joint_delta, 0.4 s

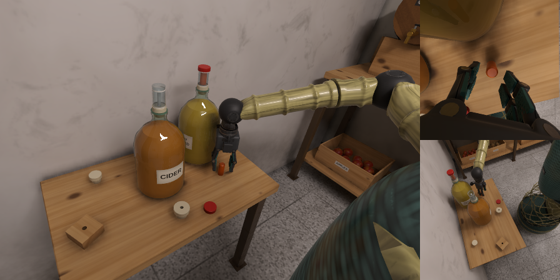R joints 97 28 72 106 92 74 -88, 687 4 64, 0 -1 -100, -26 -97 1, 52. Torso joints 472. Camera 51 296 656, 77 -28 -57, -27 -96 10

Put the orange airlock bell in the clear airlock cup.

R500500500500500500500470
